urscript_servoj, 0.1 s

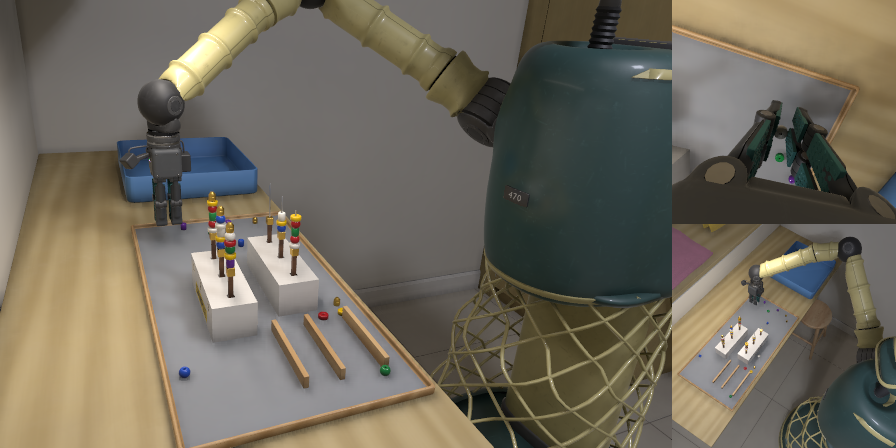R joints 133 40 24 95 -55 -58 32, 782 -391 70, 0 0 -100, -11 -99 0, 18. Torso joints 539. Camera 1023 678 499, -48 -79 -38, -87 50 6
servoj([2.3198, 0.6928, 0.4167, 1.6530, -0.9654, -1.0075, 0.5526])
rq_move(215)
set_torso([0.539])

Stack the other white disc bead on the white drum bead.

servoj([2.3742, 0.6624, 0.4304, 1.7256, -0.9510, -1.0196, 0.6233])
rq_move(255)
